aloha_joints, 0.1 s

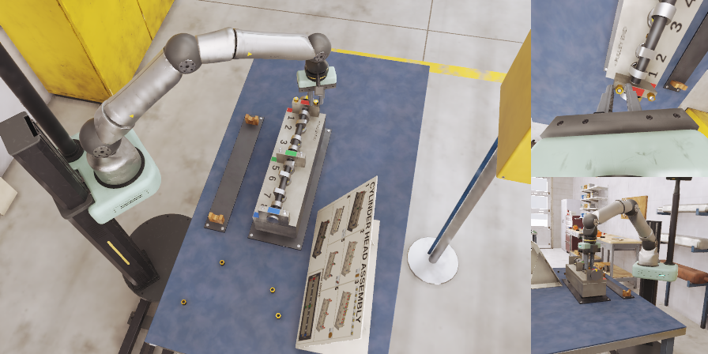R joints 19 47 -1 64 0 70 -82, 657 -217 181, 0 0 -100, -88 47 0, 21. Torso joints 575. Base. Camera 64 -971 1347, 23 46 -86, 83 -55 -7
[0.330, 0.813, -0.013, 1.110, 0.006, 1.216, -1.426, 0.19, 0.575, 0.000, 0.000, 0.000]

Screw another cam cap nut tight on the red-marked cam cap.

[0.387, 0.817, 0.096, 1.106, -0.079, 1.221, -1.868, 0.19, 0.575, 0.000, 0.000, 0.000]
